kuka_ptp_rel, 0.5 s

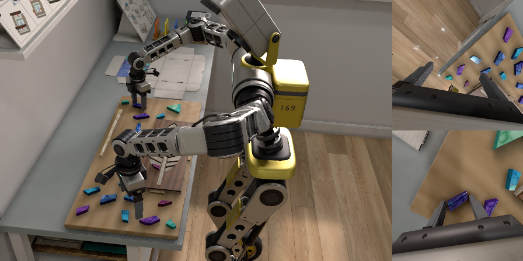R joints 78 52 -98 84 85 -72 -14, 482 -313 39, -1 0 -100, -72 69 1, 54. L joints -32 119 15 109 -72 65 -123, 386 379 172, 0 1 -100, 50 -87 -1, 110. Torso joints 429. Base. Camera 180 1257 1097, 3 -80 -60, -100 -6 3

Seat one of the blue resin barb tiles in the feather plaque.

R: PTP_REL {A1 -0.07, A2 -0.03, A3 -0.02, A4 -0.03, A5 -0.04, A6 0.07, A7 0.01}
R: GRIP(42.8)
